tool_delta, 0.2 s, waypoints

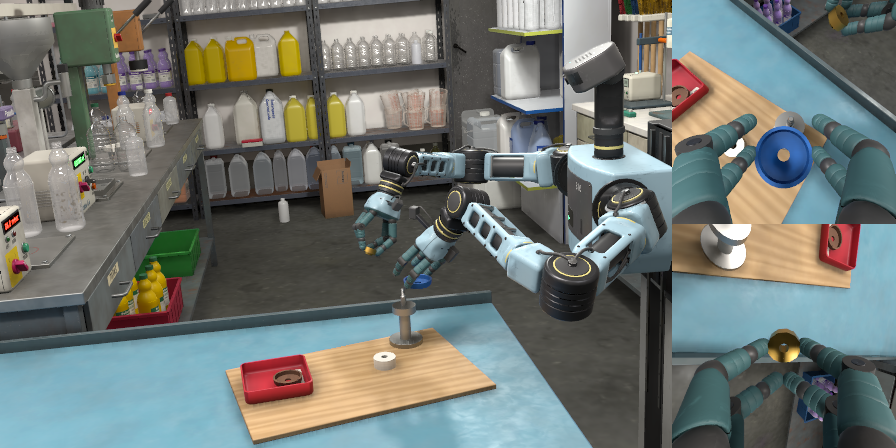R 28 581 1835, -43 85 -31, -84 -50 -21, 24, tips 18 -20 131, 19 20 131, -19 6 127, -19 -8 127. L 117 584 1641, -50 76 42, 64 0 77, 52, tips 19 35 131, 19 -34 131, -19 -36 131, -19 36 131. Base. Camera 771, -2 27 96, 100 8 0

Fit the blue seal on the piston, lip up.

R500500500500500500485t500509497i500485495m500499499r500501499 L523505519500500500501t500501500i500500500m500506499r500493500 B500500500
